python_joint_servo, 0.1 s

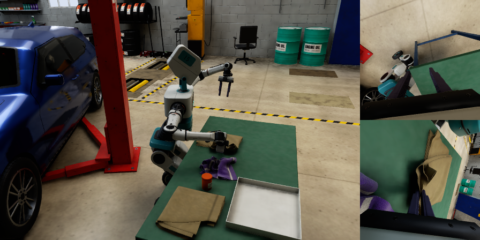R joints 83 94 -87 100 -46 74 -170, 387 -365 33, 16 69 -70, 16 68 71, 7. L joints 115 68 -91 91 124 -109 -77, 396 332 170, -13 -35 -93, 93 -36 0, 64. Torso joints 191. Base. Camera 301 -2025 1022, -12 90 -42, 99 12 -3
right.servo_j([1.453, 1.649, -1.525, 1.742, -0.795, 1.294, -2.963])
right.gripper.move(0.007)
left.servo_j([2.013, 1.188, -1.588, 1.592, 2.157, -1.901, -1.352])
left.gripper.move(0.064)
torso.move(0.191)
base.move(0.000, 0.000, 0.000)

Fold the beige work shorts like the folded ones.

right.servo_j([1.448, 1.650, -1.531, 1.725, -0.779, 1.299, -2.986])
right.gripper.move(0.022)
